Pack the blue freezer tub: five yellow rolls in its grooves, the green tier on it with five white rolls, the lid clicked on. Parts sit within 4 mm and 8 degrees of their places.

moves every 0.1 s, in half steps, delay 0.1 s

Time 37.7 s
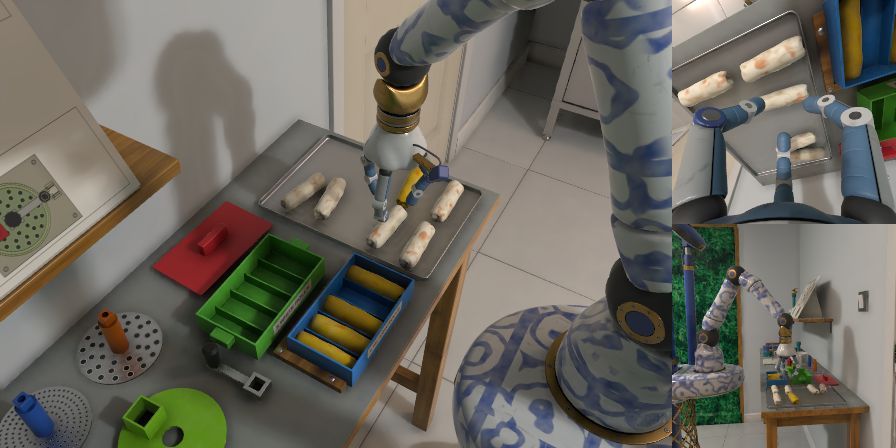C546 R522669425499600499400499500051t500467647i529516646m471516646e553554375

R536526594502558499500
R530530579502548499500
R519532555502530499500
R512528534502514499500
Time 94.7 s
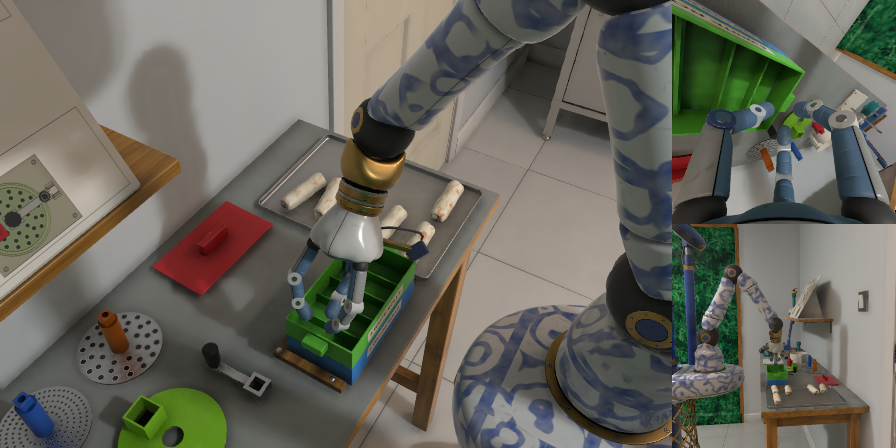C546 R495664361472584454455446429027t500478646i518511647m482510647e554548360

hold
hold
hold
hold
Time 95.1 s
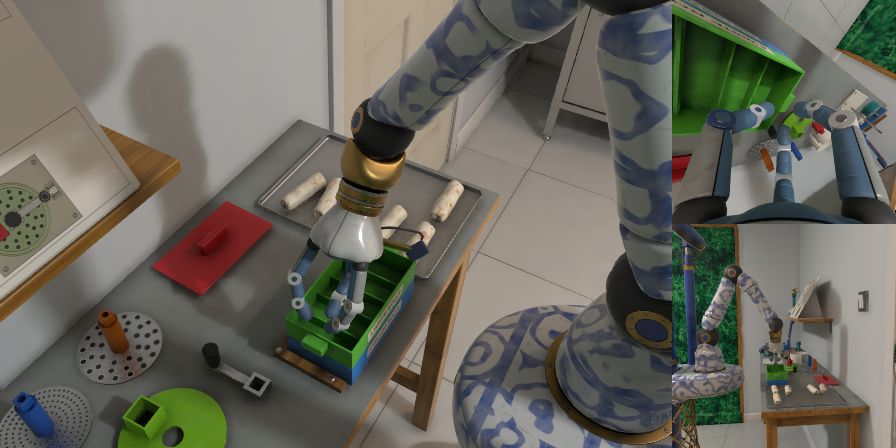C546 R495664361472584454455446429027t500478646i518511647m482510647e554548360

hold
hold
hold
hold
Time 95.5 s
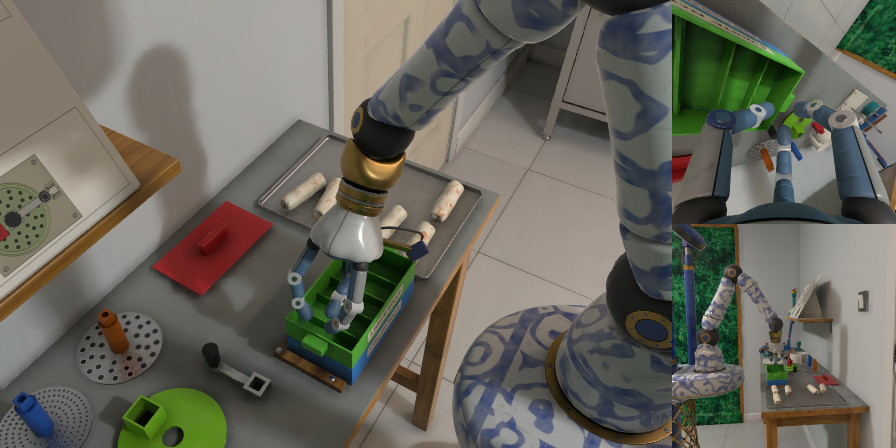C546 R495664361472584454455446429027t500478646i518511647m482510647e554548360

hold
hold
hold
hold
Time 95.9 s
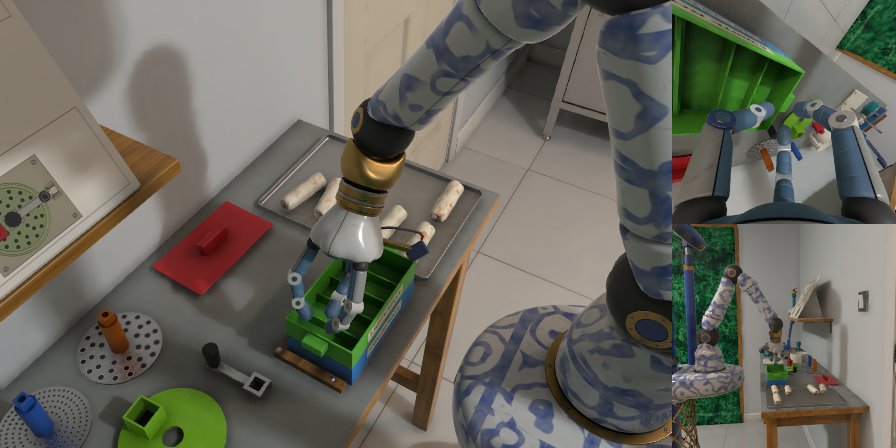C546 R495664361472584454455446429027t500478646i518511647m482510647e554548360

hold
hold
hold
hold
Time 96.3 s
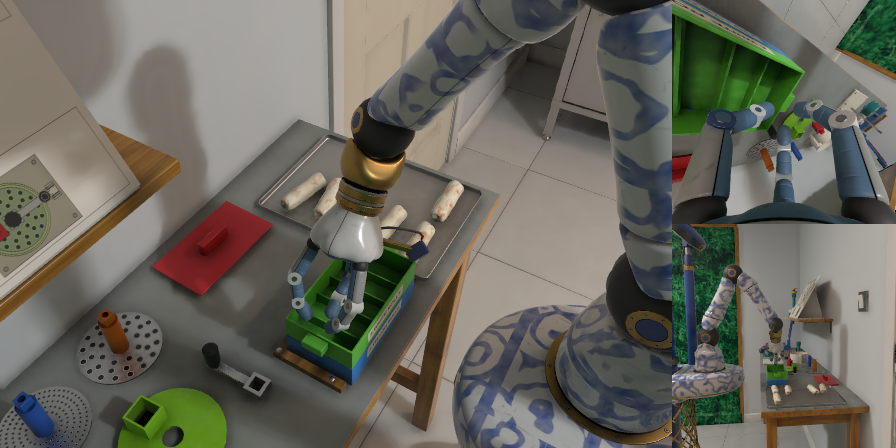C546 R495664361472584454455446429027t500478646i518511647m482510647e554548360

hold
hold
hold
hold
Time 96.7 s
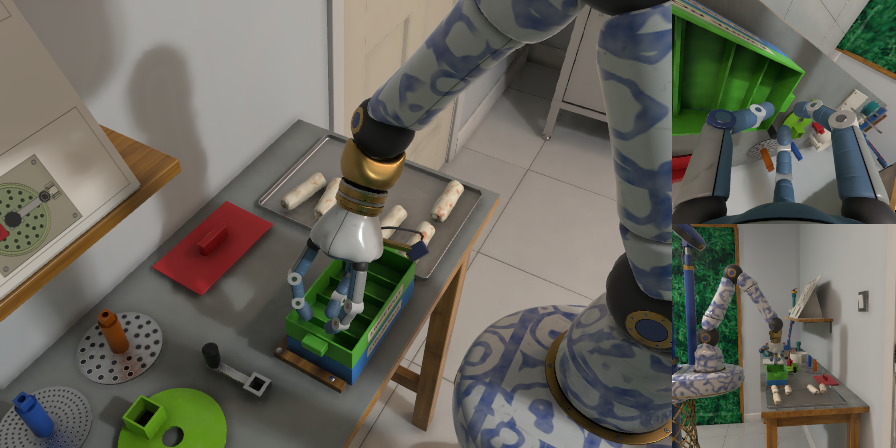C546 R495664361472584454455446429027t500478646i518511647m482510647e554548360

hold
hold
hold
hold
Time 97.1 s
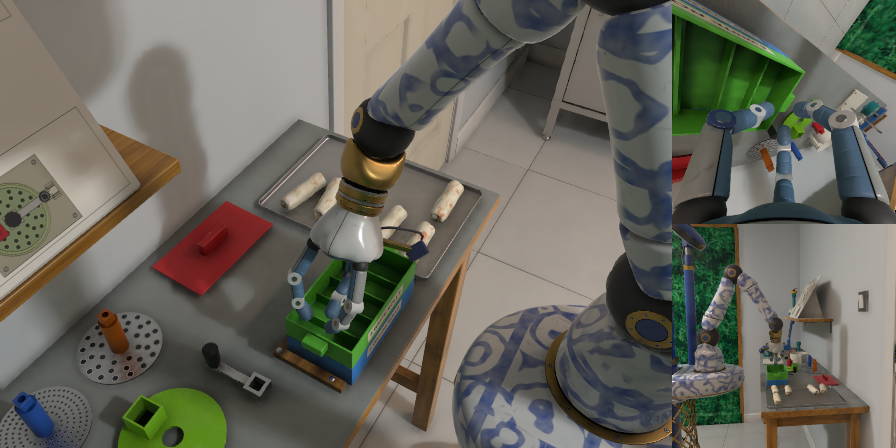C546 R495664361472584454455446429027t500478646i518511647m482510647e554548360

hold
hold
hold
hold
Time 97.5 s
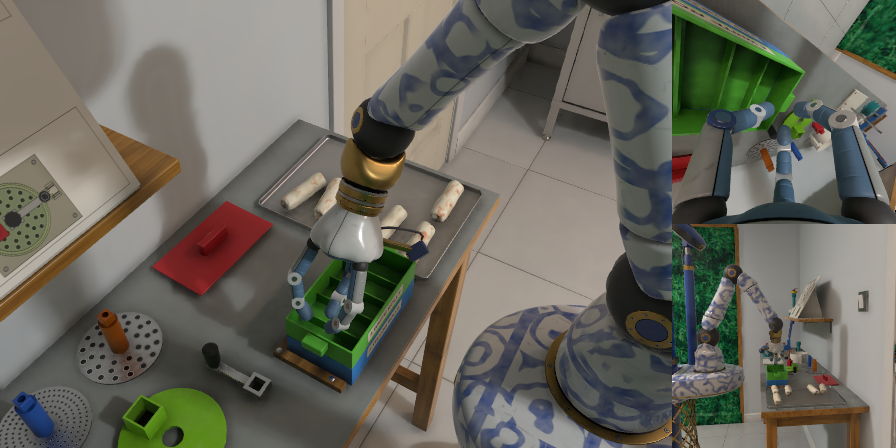C546 R495664361472584454455446429027t500478646i518511647m482510647e554548360

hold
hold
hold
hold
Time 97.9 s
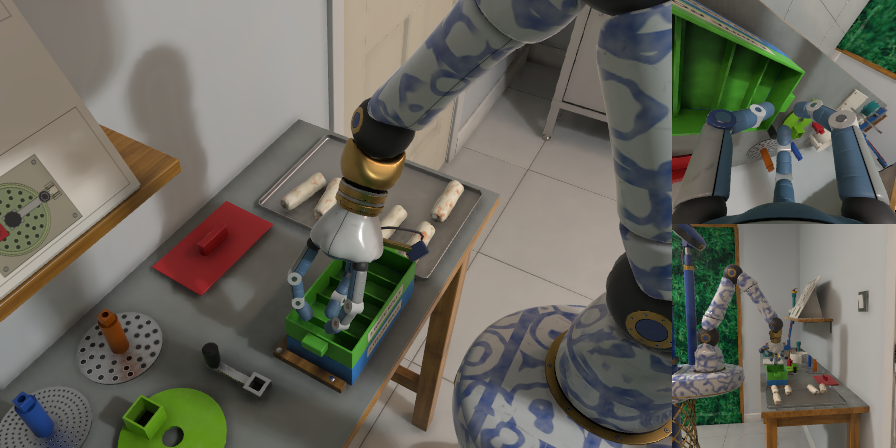C546 R495664361472584454455446429027t500478646i518511647m482510647e554548360

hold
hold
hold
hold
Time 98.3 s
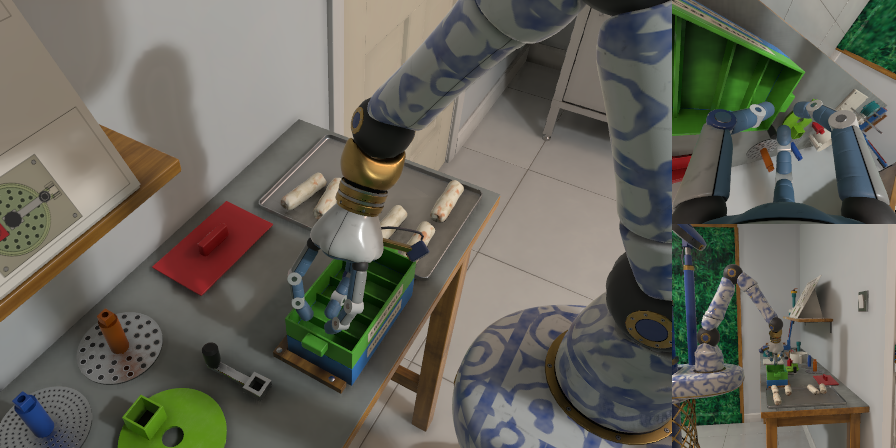C546 R495664361472584454455446429027t500478646i518511647m482510647e554548360

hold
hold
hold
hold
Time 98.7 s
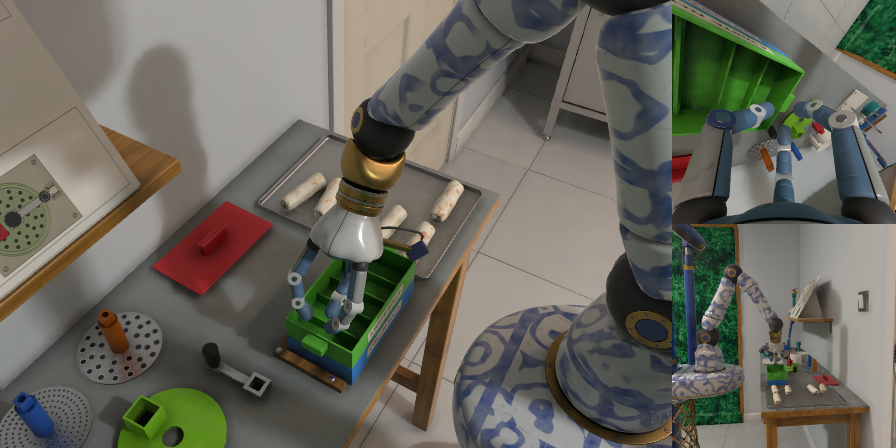C546 R495664361472584454455446429027t500478646i518511647m482510647e554548360

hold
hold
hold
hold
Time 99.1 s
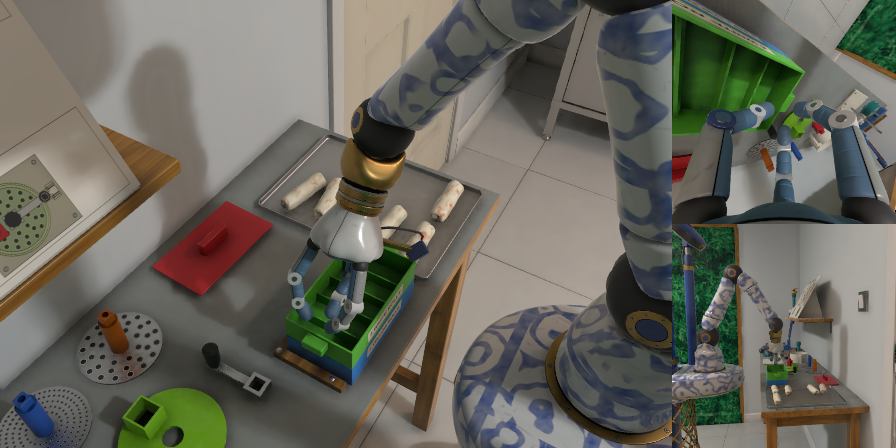C546 R495664361472584454455446429027t500478646i518511647m482510647e554548360

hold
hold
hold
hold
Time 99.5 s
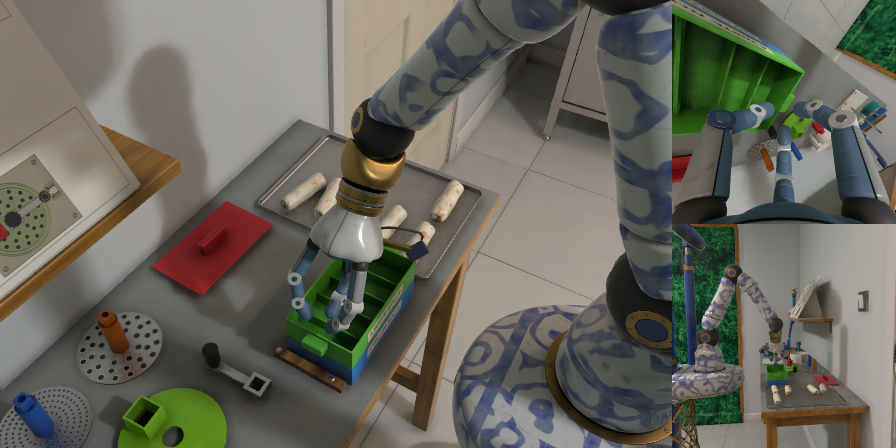C546 R495664361472584454455446429027t500478646i518511647m482510647e554548360

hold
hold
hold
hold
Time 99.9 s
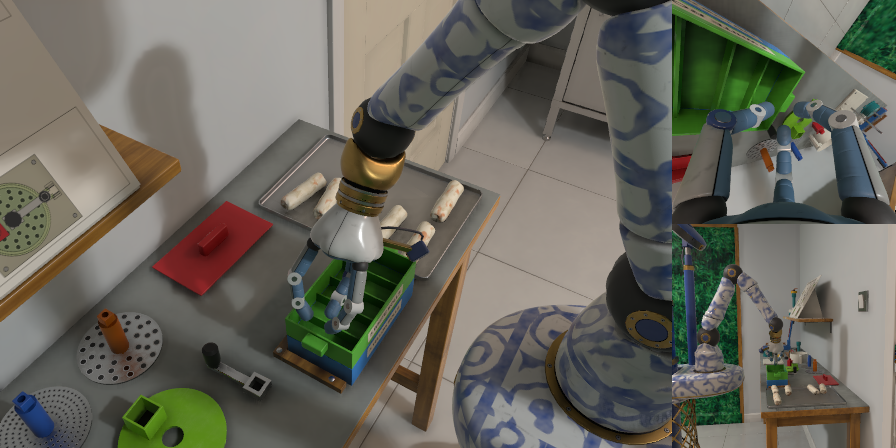C546 R495664361472584454455446429027t500478646i518511647m482510647e554548360

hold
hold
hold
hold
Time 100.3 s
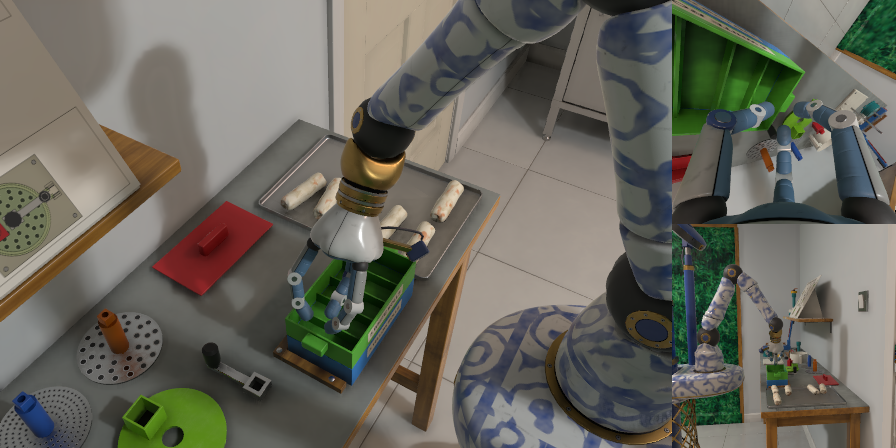C546 R495664361472584454455446429027t500478646i518511647m482510647e554548360

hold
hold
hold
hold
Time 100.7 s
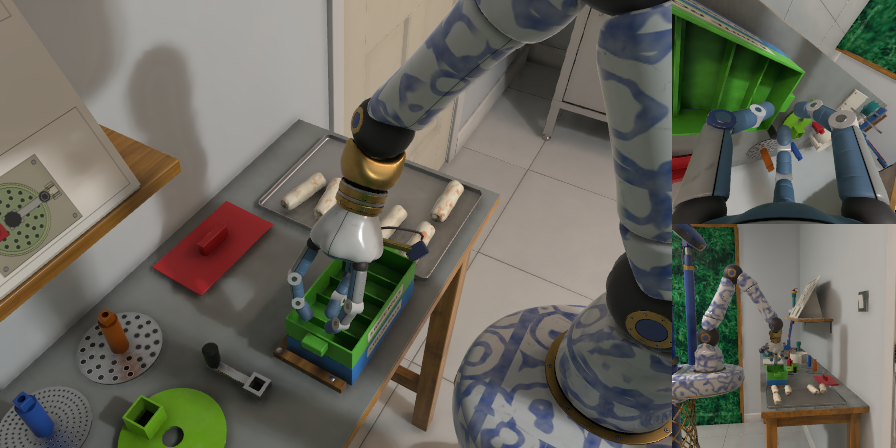C546 R495664361472584454455446429027t500478646i518511647m482510647e554548360

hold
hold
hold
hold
